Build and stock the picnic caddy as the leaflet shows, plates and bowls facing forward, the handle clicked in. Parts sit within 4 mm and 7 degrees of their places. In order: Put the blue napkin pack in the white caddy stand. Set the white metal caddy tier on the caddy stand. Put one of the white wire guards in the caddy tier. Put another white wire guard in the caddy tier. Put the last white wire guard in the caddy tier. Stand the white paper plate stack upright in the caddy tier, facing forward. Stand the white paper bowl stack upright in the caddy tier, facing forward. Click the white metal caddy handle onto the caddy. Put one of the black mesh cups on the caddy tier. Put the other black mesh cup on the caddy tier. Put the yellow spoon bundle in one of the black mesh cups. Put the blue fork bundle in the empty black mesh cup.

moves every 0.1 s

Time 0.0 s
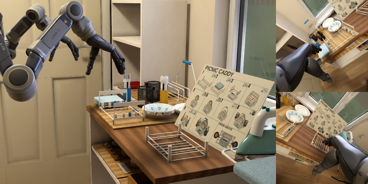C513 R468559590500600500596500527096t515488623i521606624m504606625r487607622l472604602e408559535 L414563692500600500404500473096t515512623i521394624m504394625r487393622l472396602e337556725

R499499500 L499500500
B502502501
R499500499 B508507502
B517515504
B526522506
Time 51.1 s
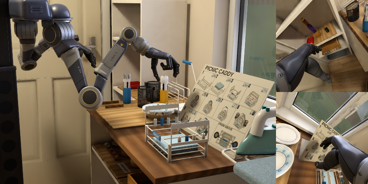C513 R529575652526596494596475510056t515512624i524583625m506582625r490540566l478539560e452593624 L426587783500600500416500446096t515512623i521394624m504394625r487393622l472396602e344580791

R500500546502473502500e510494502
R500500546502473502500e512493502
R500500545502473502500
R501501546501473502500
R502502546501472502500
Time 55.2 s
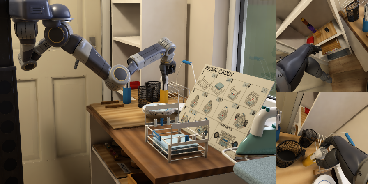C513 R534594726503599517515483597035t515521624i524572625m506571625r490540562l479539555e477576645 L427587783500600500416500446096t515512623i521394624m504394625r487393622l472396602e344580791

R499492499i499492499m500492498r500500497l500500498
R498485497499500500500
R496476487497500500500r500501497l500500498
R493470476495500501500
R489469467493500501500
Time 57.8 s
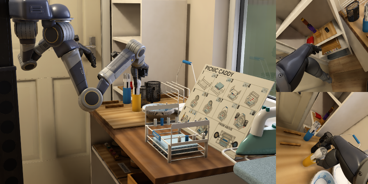C513 R498594702502598517515483597035t515521624i524571625m506571625r490543556l478541551e450596631 L426587783500600500416500446096t515512623i521394624m504394625r487393622l472396602e344580791

hold
hold
Rt500511498i500495499m500494498
Rt500504500i500498500m500498500
Rt500499500i500501500m500501500
Rt500498500i500502500m500502500
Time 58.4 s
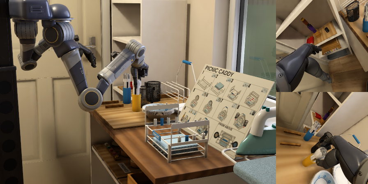C513 R498594702502598517515483597038t515519625i524573626m506572626r490543556l478541551e450596631 L426587783500600500416500446096t515512623i521394624m504394625r487393622l472396602e344580791

Rt500497500i500504500m500503500
R500500500t500496500i500504500m500504500
Rt500493500i500509500m500509500r500498504l500500503
Rr500499503l500499503
Rr500498506l501498506
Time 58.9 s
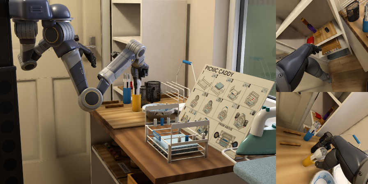C513 R498594703502598517515483597055t515512625i524582626m506581626r490542559l478540554e450596631 L426587783500600500416500446096t515512623i521394624m504394625r487393622l472396602e344580791

Ri500501500r500500504
R499498499r500500504l500500503
R499493499r500500502l500500502
R499486499r500500502
R499479499
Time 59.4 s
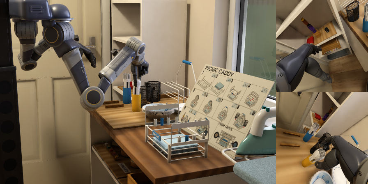C513 R498592702502598517515483597056t515511625i524582626m506582626r490541564l478539558e452595630 L426587783500600500416500446096t515512623i521394624m504394625r487393622l472396602e344580791

R499476499r500500502l501500501
R500480500r500499501
R499487500r500499501
R499493499
hold
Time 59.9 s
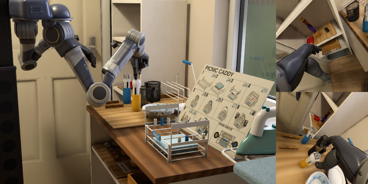C513 R498583702502598517515483597056t515511625i524582626m506582626r490540566l479539559e458591630 L427587783500600500416500446096t515512623i521394624m504394625r487393622l472396602e344580791

hold
hold
R503494504500501500500t500508500i500492500m500491500
R508488510500503500500t500512500i500488500m500487500
R518488520500511500500t500511500i500487500m500487500
R526491530500519500500t500511500i499488500m500489500
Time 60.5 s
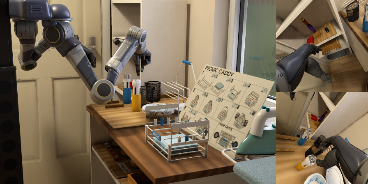C513 R503579707503599517523483596034t515521625i524571626m506570626r490540566l479539559e463588632 L426587783500600500416500446096t515512623i521394624m504394625r487393622l472396602e344580791

R529496537501524499500t500509500i499493500e518488518
R530501539502527499500t500504500i500495500
R530508538503528498500t500501499i500497499m500498499
R528515536503527497500t500505499i500496499m500497499r500500499l500500499
R528520533504527496500t500502500i500500499m500499500r500500501l500500501
